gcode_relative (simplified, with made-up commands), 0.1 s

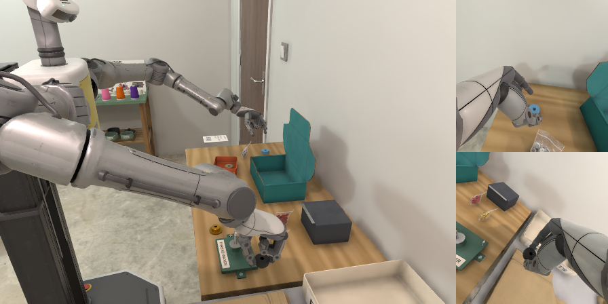R 474 -535 152, 0 1 -100, 100 -9 0, 14, tips 15 30 134, 16 72 135, 7 49 68, -11 46 60. L 801 266 107, 13 -64 -76, -98 -21 2, 32, tips 13 -17 134, 16 -85 136, 7 -47 80, -11 -44 71. Base. Camera 260 -990 636, 27 87 -42, 95 -30 -1

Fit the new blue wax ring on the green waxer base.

T1 G91 G1 X-0.1 Y0.4 Z0.2 A0.0 B0.0 C0.0 S0.0
T1 M100 (thumb) 0.0 -1.0 -0.2
T2 G91 G1 X4.4 Y4.0 Z-6.4 A-0.5 B-0.7 C-0.9 S32.8
M100 (base) -0.1 0.0 0.0
